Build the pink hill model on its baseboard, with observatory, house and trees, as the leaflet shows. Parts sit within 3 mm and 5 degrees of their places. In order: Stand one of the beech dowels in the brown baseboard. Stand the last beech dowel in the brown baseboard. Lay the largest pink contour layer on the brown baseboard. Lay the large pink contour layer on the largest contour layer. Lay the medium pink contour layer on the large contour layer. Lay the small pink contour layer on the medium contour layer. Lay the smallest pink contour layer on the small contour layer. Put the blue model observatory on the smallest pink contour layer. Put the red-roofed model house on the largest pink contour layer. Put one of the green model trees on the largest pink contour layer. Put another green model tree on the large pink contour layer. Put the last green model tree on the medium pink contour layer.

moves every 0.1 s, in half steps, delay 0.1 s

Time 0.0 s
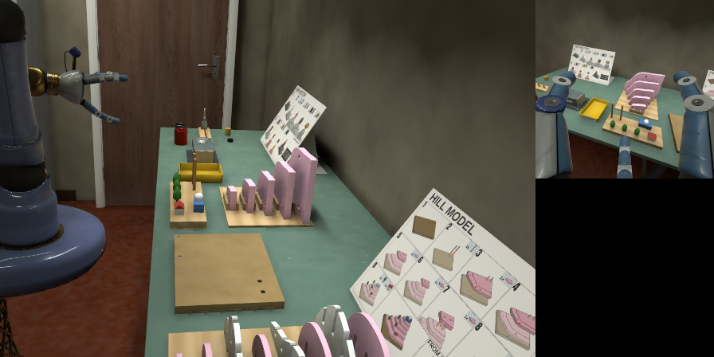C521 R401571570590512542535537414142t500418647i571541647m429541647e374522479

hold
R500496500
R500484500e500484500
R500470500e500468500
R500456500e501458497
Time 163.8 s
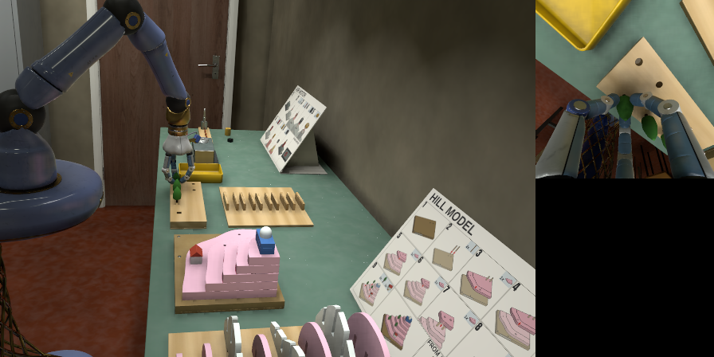C521 R439641593500600500545500411020t500483646i515508647m483510646e413517546

R499478498
R499454498
R503436497
R510430492503500497500e479466463
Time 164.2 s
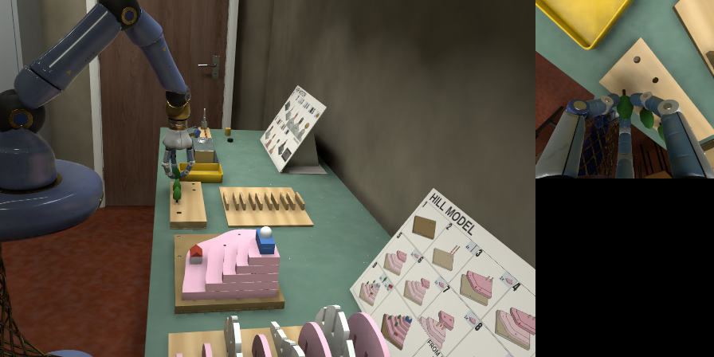C521 R439633593500600500545500411020t500483646i515508646m483510646e410513542

R533438474506500489500t500509496i489494494m510494495
R555450454510500481500t500510496i487493494m511493495
R569466442512500476500t500509496i489494494m510494495
R576474437513500473500t500507497i490495495m508494496
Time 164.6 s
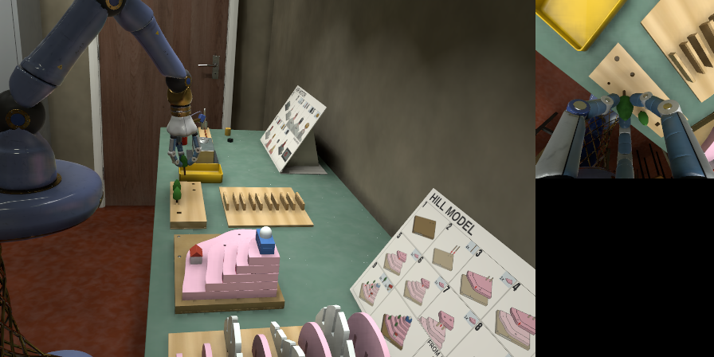C521 R449622585512599506545500411020t500483646i515509646m483510646e404505533

R575480433512500476500
R575484429511500478500
R572490426507500484500i491494495m509495496
R569492420504500490500
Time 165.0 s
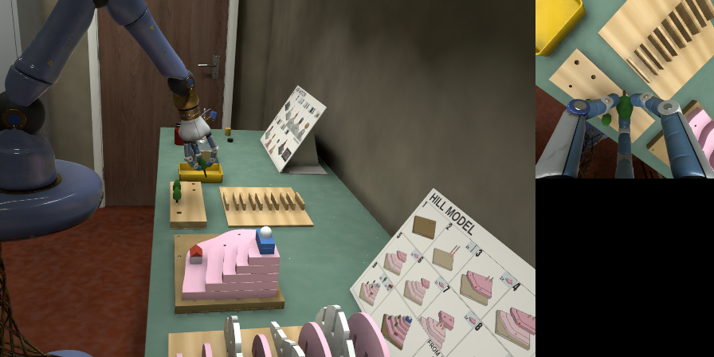C521 R465619570527595514545500411020t500483646i514509646m483509646e403502524

R563496416501500497500
R559500412497500503500e533512442
R555504411495500509500
R553508407493502514500
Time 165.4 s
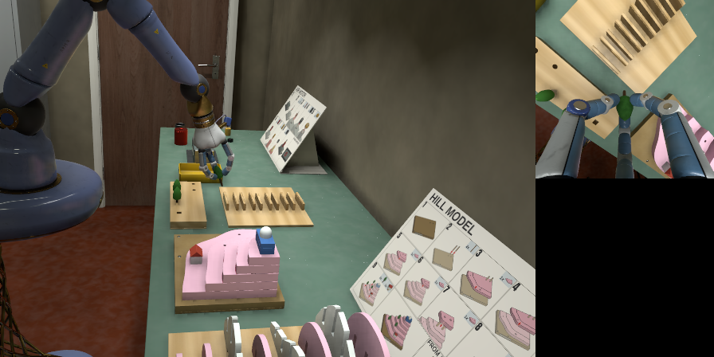C521 R477619552526596513545500411020t500483646i515509646m483510646e409504512

R549510407491500516500
R546512406489500520500t500509496i489493494m511494495
R544514405489500520500t500510495i487492493m513493494
R544514407489502520500t500511495
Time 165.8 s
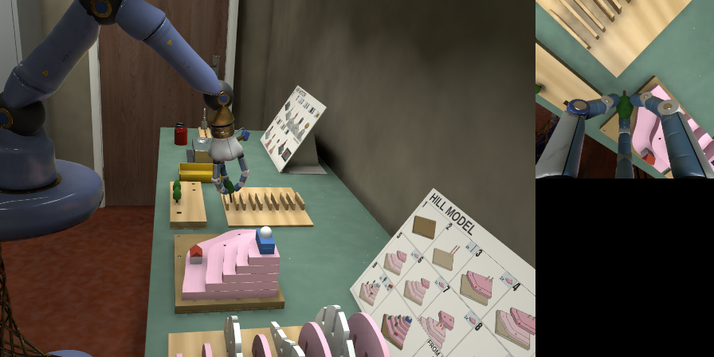C521 R487621532512599506545500411019t500483646i515508646m483510646e417511504

R542518412489502520500e548550470
R538526422488500518500
R524534452
R510538481497500503500t500509496i488493494m511493495
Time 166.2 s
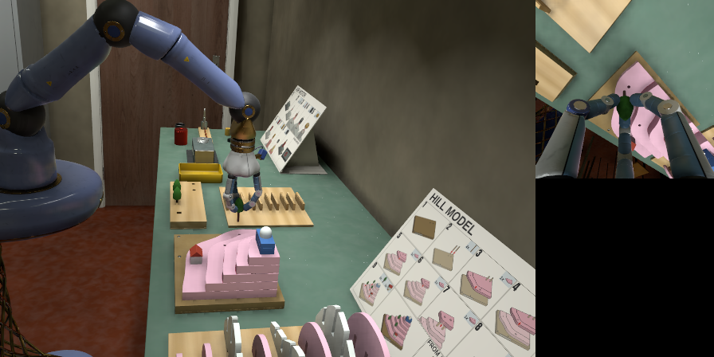C521 R494627516500600500545500411019t500484646i515508646m483510646e426521498

R500524496t500508496i489494494m510494495
R500508500t500507497i491495495m509495496
hold
R498500501
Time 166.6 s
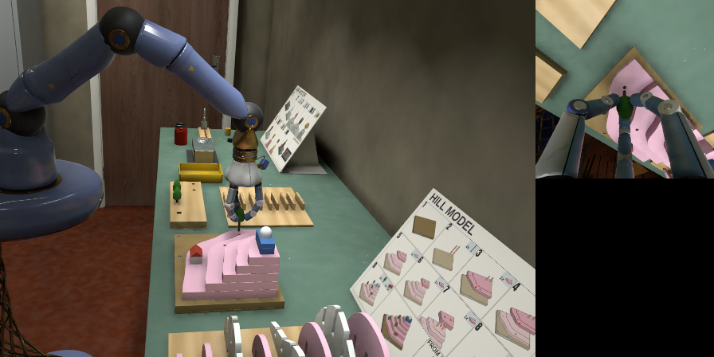C521 R494630515500600500545500411020t500483646i515509646m483510646e427523498

hold
R500500500
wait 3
R501500502498500501500
R504504505496500501500
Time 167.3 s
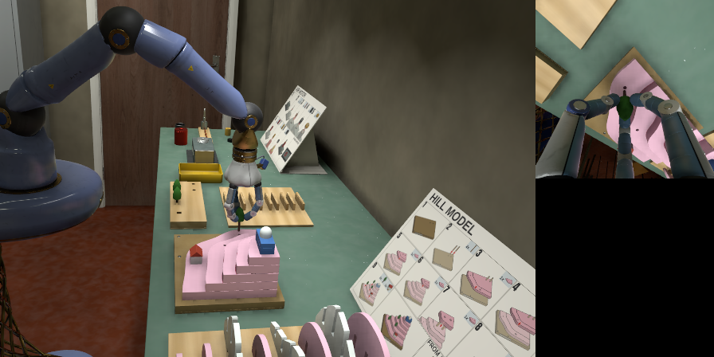C521 R494630515500600499545499411020t500483646i515509646m483510646e428523499

R505506507494500502500
R503508503494500502500
R501508502
R501508502
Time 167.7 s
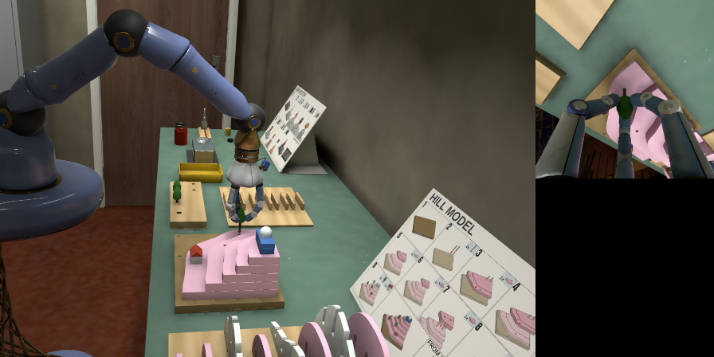C521 R494631516498600496545497411020t500483646i515509646m483510646e429524501

R500510500
R500510500
R500512500
R500512500
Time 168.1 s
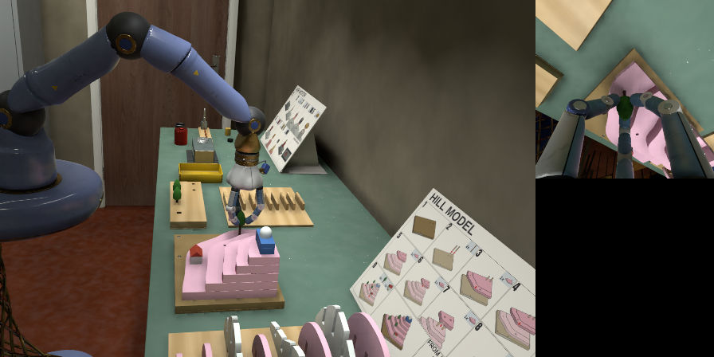C521 R494634516498600496545497411020t500483646i515509646m483510646e430526501

R500512500
R499510498
R499508498
R499506498
